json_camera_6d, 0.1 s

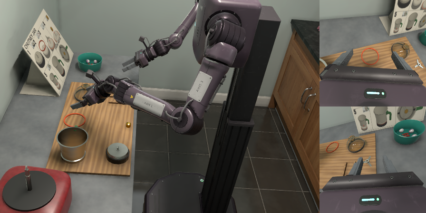R -177 -201 1953, -89 43 16, -8 -48 87, 55. L -329 -36 1635, -74 22 64, 41 -61 68, 110. Base. Camera 1148, 10 -79 -60
{"right": {"position": [-0.177, -0.201, 1.953], "rotation": [-0.450, -0.763, -0.464, -0.080, -0.483, 0.872], "gripper": 0.055}, "left": {"position": [-0.329, -0.036, 1.635], "rotation": [-0.539, -0.760, -0.364, 0.407, -0.613, 0.677], "gripper": 0.110}, "base": [0.000, 0.000, 0.000]}

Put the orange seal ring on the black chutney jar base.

{"right": {"position": [-0.195, -0.177, 1.944], "rotation": [-0.524, -0.762, -0.380, 0.110, -0.503, 0.857], "gripper": 0.045}, "left": {"position": [-0.353, -0.039, 1.659], "rotation": [-0.602, -0.729, -0.326, 0.289, -0.580, 0.762], "gripper": 0.110}, "base": [0.000, 0.000, 0.000]}
